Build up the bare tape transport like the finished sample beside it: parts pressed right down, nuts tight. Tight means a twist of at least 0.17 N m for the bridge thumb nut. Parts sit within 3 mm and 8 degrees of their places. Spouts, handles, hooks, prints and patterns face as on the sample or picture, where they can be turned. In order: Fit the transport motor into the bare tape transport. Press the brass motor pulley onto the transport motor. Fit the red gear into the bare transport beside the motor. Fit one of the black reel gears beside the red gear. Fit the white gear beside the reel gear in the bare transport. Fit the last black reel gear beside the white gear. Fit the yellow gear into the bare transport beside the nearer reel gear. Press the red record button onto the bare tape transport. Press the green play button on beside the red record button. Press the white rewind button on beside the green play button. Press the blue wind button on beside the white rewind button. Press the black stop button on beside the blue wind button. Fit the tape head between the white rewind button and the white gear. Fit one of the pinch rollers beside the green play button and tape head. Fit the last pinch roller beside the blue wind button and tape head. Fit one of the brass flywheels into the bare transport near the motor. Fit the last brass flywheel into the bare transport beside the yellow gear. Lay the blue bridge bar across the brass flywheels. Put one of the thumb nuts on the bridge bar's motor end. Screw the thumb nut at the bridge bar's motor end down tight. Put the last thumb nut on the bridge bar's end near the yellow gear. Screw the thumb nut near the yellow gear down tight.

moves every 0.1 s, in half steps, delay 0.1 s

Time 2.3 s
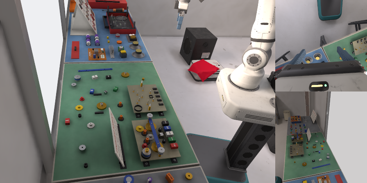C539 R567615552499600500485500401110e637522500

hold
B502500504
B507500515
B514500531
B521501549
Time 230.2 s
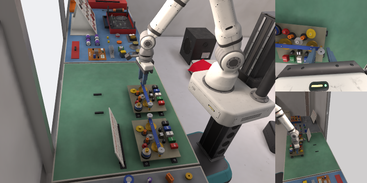C539 R519668480500600500455500589037e571531479

R500500500498390501500
R500500500498390501500
R500500500500392500500
R499500498500392500500
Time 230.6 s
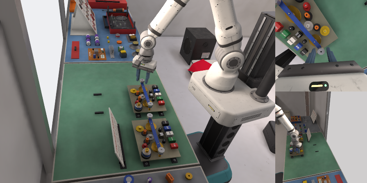C539 R519668480499600500404499528037e571531479

R500500500499390498500
R500500500499390498500
R500500500498390501500
R500498500498390501500
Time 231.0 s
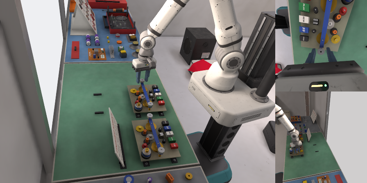C539 R519668480500600500414500449037e570531479

R500498500500390500500
R500500500500392500500
R500500500499392498500
R500500500499390498500
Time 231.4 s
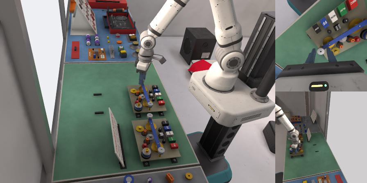C539 R519668479500600500479500402037e571531479

R500500500498390501500
R500500500498390501500
R500500500500390500500
R500500500500390500500
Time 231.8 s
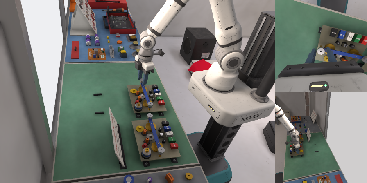C539 R519668480500600500558500418037e571531479

R500500500500392500500
R500498500500392500500
R500498500498390501500
R500500500497390499500
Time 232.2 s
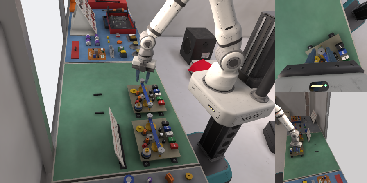C539 R519668479500600500599500486037e570531479

R500500500500390500500
R500500500500390500500
R502500499500392500500
R500500500498392501500
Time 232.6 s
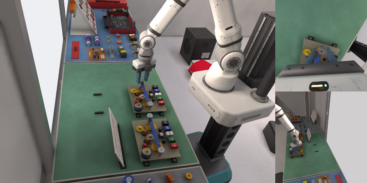C539 R519668479500600500577500564037e570531479

R500500500498398501500
R500500500500436500500
R500500500500476500500
hold
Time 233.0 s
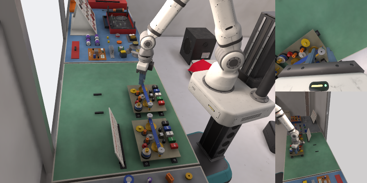C539 R519668479500600500529500596037e570531479

R501498502500500500463
hold
R500500500
hold
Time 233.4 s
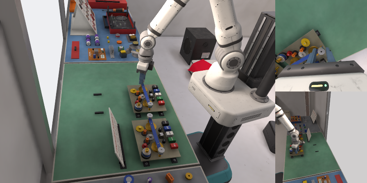C539 R519668480500600500528500596027e571531479

hold
hold
R499500498500508500500
R499500498500546500500
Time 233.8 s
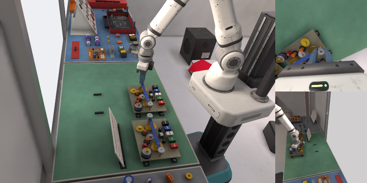C539 R519668480500600500529500596023e571531479

R499500498500588500500
R499500498500608500500
R499500498502610499500
R499500498502610499500
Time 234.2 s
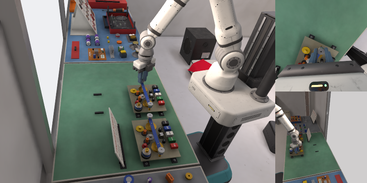C539 R519668480500600500580500560023e571531479

R499500498502612499500
R499500498502612499500
R499500498502610499500
R498500496500610500500
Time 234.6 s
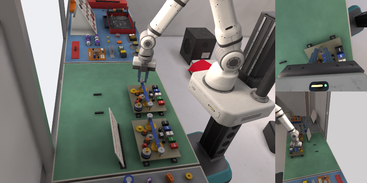C539 R519668480500600500598500483023e571531479

R498500496500612500500
R498500496500612500500
R498500496500612500500
R498500496502610499500
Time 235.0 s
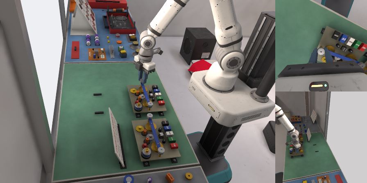C539 R519668480500600500554500416023e571531479

R499500498502610499500
R499500498501612502500
R499500498501612502500
R499500498502610499500
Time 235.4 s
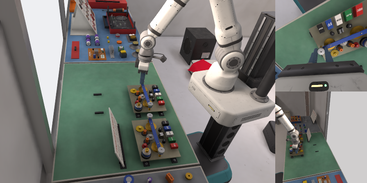C539 R519668480500600500475500403023e571531479

R499500498502610499500
R499500498502612499500
R499500498502612499500
R499500498502610499500
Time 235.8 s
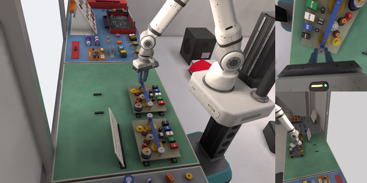C539 R519668480500600500412500452023e571531479

R499500498502610499500
R499500498502612499500
R499500498502612499500
R499500498500610500500
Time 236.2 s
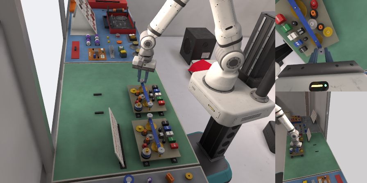C539 R519668480500600500405500532023e570531479

R499500498500610500500
R499500498502612499500
R499500498502604499500
R499500498503566501500
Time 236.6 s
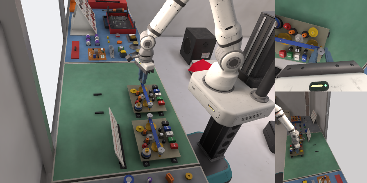C539 R519668480500600500458500591023e570531479

hold
R499500498500504500500
hold
hold
R500500500
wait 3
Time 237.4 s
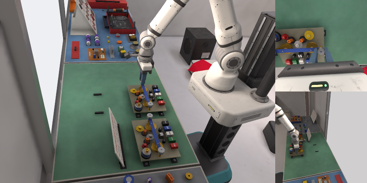C539 R519668480500600500477500597023e570531479

R500500500500500500514
hold
hold
hold
R500500500500498500500
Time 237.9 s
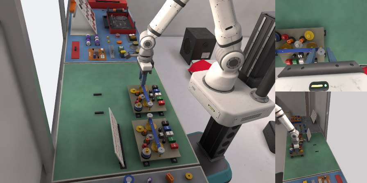C539 R519668480500600500477500597037e570531479

R500500500500464500500
R499500498500420500500
R499500498498396501500
R500500500498390501500
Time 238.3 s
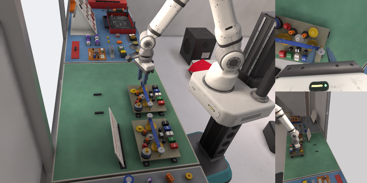C539 R519668479500600500441500581037e570531479

R500498500500390500500
R500498500500392500500
R500500500497392499500
R500500500497390499500
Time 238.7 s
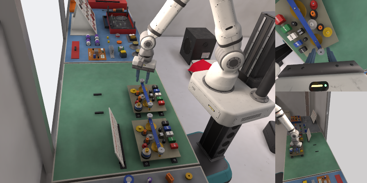C539 R519668479500600500401500512037e571531479

R500500500500390500500
R500500500500390500500
R500500500500390500500
R500500500498392501500
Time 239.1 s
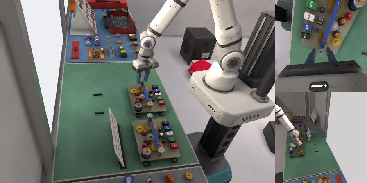C539 R519668479500600500424500435037e570531479

R502498499497392499500
R500498500499390498500
R500500500500390500500
R500500500500390500500
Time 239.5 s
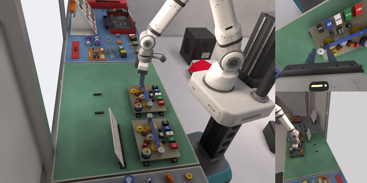C539 R519668479500600500496500400037e570531479

R500500500498390501500
R500500500498390501500
R501500502500392500500
R500500500500392500500
